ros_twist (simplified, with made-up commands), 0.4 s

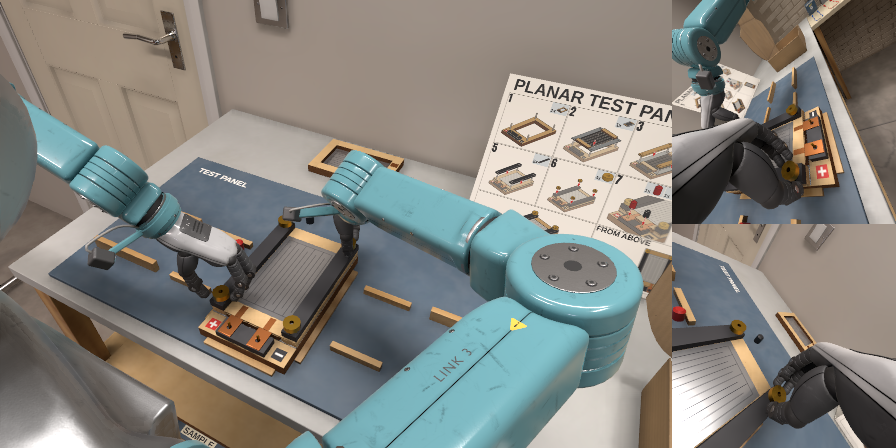R 573 -69 68, 0 0 -100, 93 38 0, 21, tips 15 28 125, 24 64 126, 6 64 126. L 388 55 68, 0 0 -100, -50 86 0, 31, tips 15 -24 124, 24 -70 125, 6 -70 125. Base. Camera 64 -313 614, 66 35 -67, 47 -88 0

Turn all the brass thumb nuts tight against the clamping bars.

right_twist: {linear: {x: 0.001, y: 0.001, z: -0.001}, angular: {x: 0.00, y: 0.00, z: -0.95}}
right_gripper: {position: 0.002}
right_thumb: {thumb_x: 0.003, thumb_y: 0.031, thumb_z: -0.010}
right_index: {index_x: -0.004, index_y: -0.013, index_z: -0.006}
right_middle: {middle_x: 0.000, middle_y: -0.014, middle_z: -0.009}
left_twist: {linear: {x: 0.000, y: 0.000, z: 0.000}, angular: {x: 0.00, y: 0.00, z: 0.00}}
left_gripper: {position: 0.031}
left_thumb: {thumb_x: 0.000, thumb_y: 0.000, thumb_z: 0.000}
left_index: {index_x: 0.000, index_y: 0.000, index_z: 0.000}
left_middle: {middle_x: 0.000, middle_y: 0.000, middle_z: 0.000}
cmd_vel: {linear: {x: 0.000, y: 0.000}, angular: {z: 0.000}}
